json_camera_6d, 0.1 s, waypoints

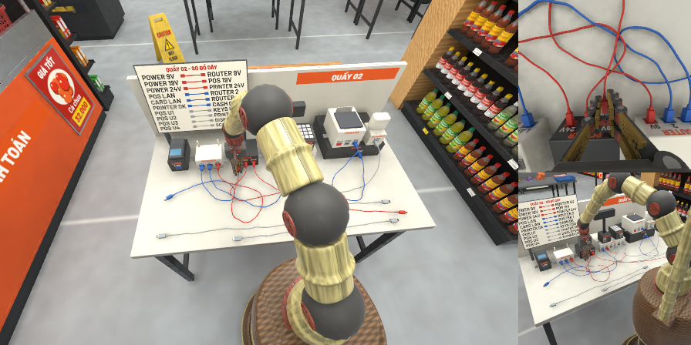R -101 -12 1095, 0 57 82, -99 9 -6, 12. Base. Camera 1734, 0 -58 -82
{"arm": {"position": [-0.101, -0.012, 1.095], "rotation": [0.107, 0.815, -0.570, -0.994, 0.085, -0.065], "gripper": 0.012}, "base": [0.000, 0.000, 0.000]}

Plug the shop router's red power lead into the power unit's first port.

{"arm": {"position": [-0.104, -0.025, 1.110], "rotation": [0.107, 0.814, -0.571, -0.994, 0.085, -0.065], "gripper": 0.000}, "base": [0.001, 0.000, 0.000]}
